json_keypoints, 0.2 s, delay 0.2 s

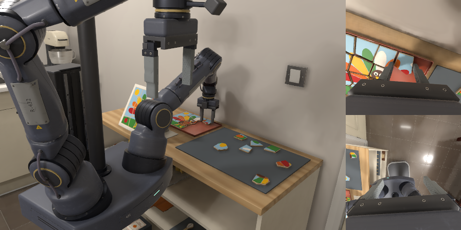R 354 -129 454, 0 0 -100, 0 -100 0, 110. L 19 744 26, 0 0 -100, 100 0 0, 54. Base. Camera 644 -570 587, -51 79 -35, 84 55 2
{"right": {"points": [354.0, -128.9, 573.5, 353.8, -64.0, 453.4, 353.8, -194.0, 453.6]}, "left": {"points": [19.2, 744.0, 146.5, 56.3, 743.5, 26.5, -17.5, 743.7, 26.4]}, "base": [0.0, 0.0, 0.000]}

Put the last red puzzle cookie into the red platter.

{"right": {"points": [354.0, -129.1, 573.5, 353.8, -64.1, 453.5, 353.8, -194.1, 453.5]}, "left": {"points": [20.0, 743.6, 155.5, 63.5, 743.1, 35.5, -23.3, 743.3, 35.4]}}
